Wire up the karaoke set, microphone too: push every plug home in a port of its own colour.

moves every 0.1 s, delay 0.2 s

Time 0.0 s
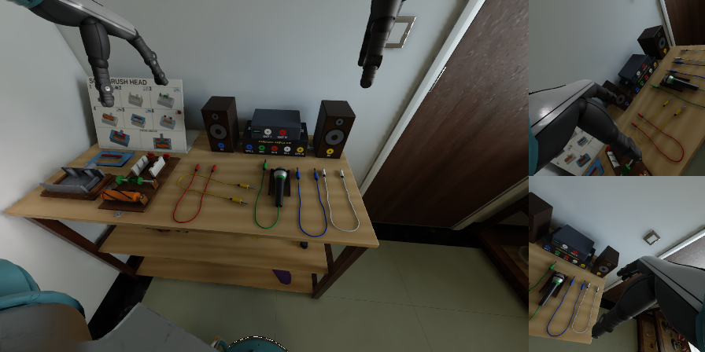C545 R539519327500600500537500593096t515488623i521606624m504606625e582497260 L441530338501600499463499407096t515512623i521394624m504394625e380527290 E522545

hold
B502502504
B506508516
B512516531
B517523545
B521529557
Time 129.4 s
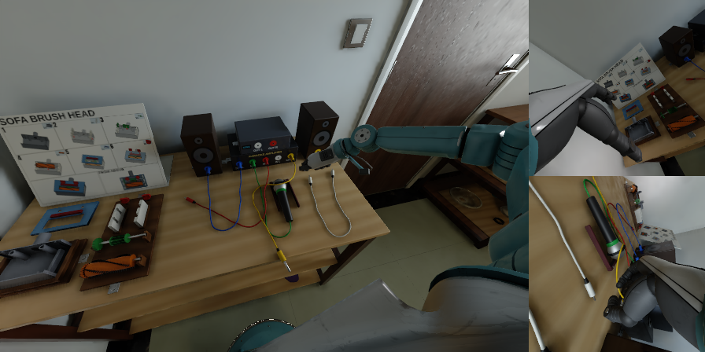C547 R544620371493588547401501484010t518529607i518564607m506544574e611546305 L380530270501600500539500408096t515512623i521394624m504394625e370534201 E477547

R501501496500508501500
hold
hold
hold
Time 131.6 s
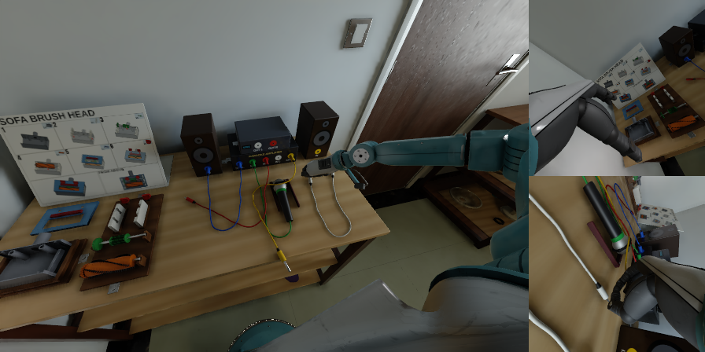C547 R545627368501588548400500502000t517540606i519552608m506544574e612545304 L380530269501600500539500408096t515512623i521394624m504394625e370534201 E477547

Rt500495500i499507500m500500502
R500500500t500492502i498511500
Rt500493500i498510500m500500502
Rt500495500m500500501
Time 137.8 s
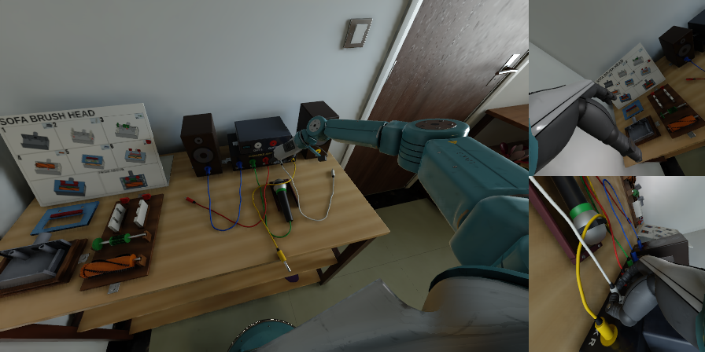C547 R515626387489590542404500474001t518535606i518558608m506545564e582556322 L380530270501600500539500408096t515512623i521394624m504394625e370534202 E477547

hold
hold
Rt500516490
R500500500
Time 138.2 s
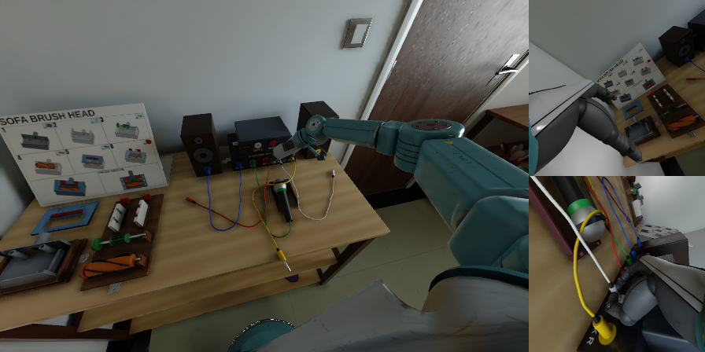C547 R515626388489590542404500474001t519535607i520557608m506545563e581556323 L380530270501600500539500408096t515512623i521394624m504394625e370534202 E477547

hold
hold
hold
Rt500514492i502486491
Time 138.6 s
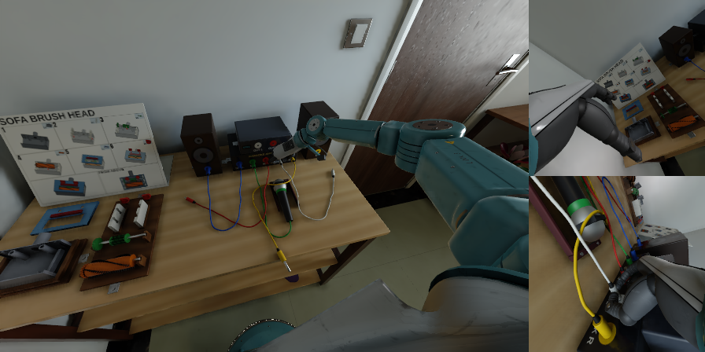C547 R515626388489590543403500474001t519535607i520557608m506545563e581556323 L380530269501600500539500408096t515512623i521394624m504394625e370534201 E477547

Rt500506497i500494497
Rt500499500i501500500
Ri501501500
Rt500498500i500502500
Rt500497501i500503500
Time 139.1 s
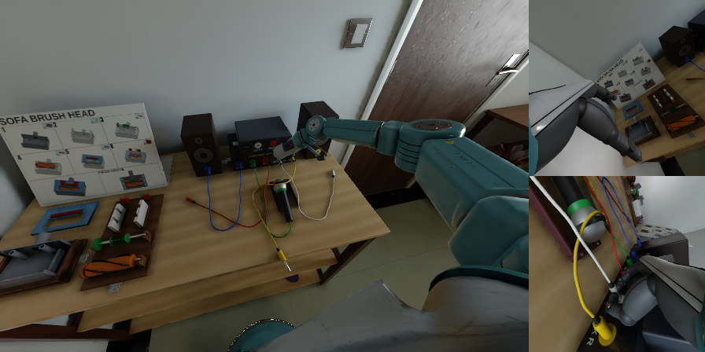C547 R515626388489590543403500474001t519535607i519558608m506545563e581556323 L380530269501600500539500408096t515512623i521394624m504394625e370534202 E477547

Rt500497500
Rt500498500i500503500m500500502
Rt499500500i499502500m500499506
R501501495t499500500m500498507
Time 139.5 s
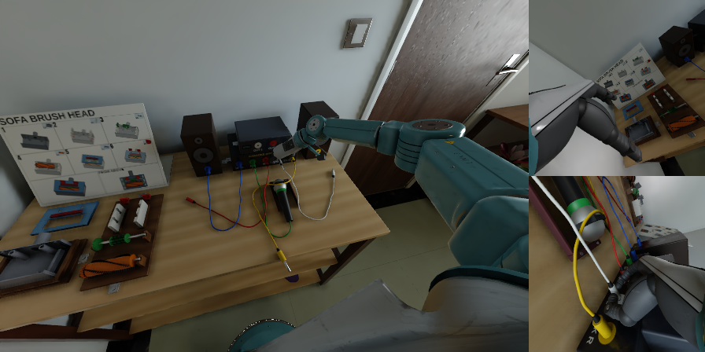C547 R515625388489590543403500474006t519532607i519561608m506545563e581556323 L380530269501600500539500408096t515512623i521394624m504394625e370534201 E477547

R503501490m500499507
R503501487m500500506
R502502485
R501501489
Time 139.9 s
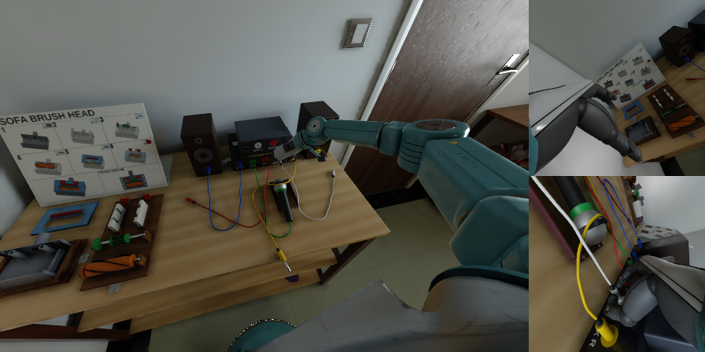C547 R516626386489590543403500474006t518532607i518562608m506543570e583556322 L380530269501600500539500408096t515512623i521394624m504394625e370534201 E477547

Rt499500500
hold
Rt500502500i500498500
Rt500505500i500495500
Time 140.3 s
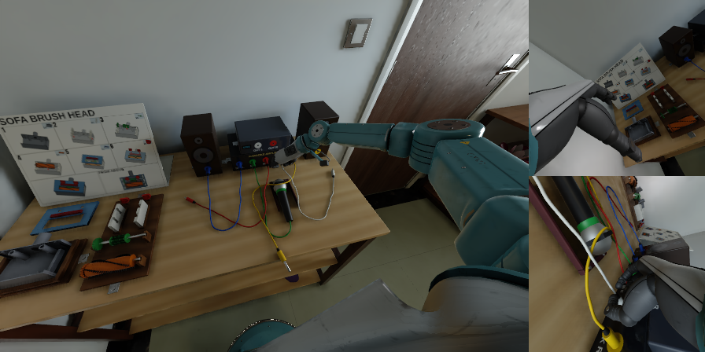C547 R516626382489590543403500474007t518531607i518563608m506544574e587555321 L380530269501600500539500408096t515512623i521394624m504394625e370534201 E477547

Ri500495500
Ri500495500
Ri501495500
Rt500501499i501495499
Rt500502499i501495499
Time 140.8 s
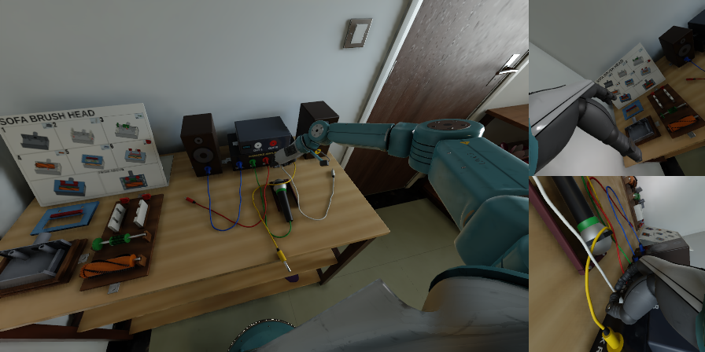C547 R516626382489590543403500474000t518536607i518558608m506544574e587555321 L380530269501600500539500408096t515512623i521394624m504394625e370534201 E477547

Rt500499499i500498499
Rt500503498i500496498m500500499
R500500502t500504498i500495498m500500498
R499500505i501496498m500500497
